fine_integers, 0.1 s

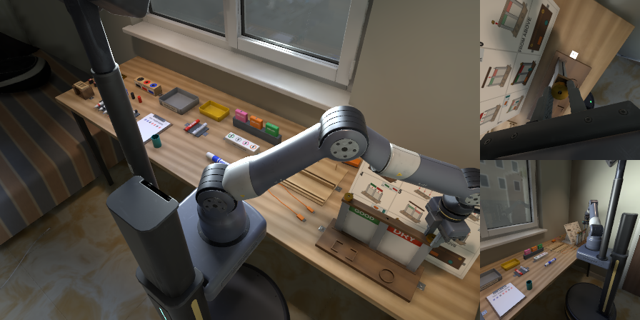R 356 -522 977, 0 0 -100, -75 -66 0, 26. Base. Camera -342 -417 1792, 54 45 -71, 61 -79 -4
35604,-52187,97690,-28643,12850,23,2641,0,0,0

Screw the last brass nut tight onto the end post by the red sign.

35623,-52186,97629,-28721,12660,33,2065,2,4,2
